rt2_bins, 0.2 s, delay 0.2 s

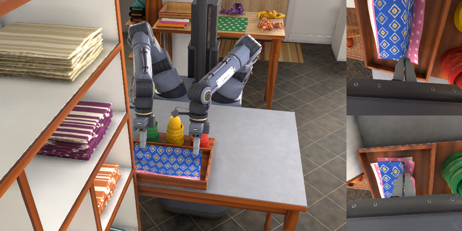R 645 -126 71, 25 0 -97, -97 0 -25, 2. L 646 83 72, 25 0 -97, -97 0 -25, 2. Base. Camera 1716 233 940, -82 -18 -55, -20 98 -2

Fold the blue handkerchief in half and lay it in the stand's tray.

0 124 128 124 127 137 128 243 124 128 124 129 137 127 243 128 128 128
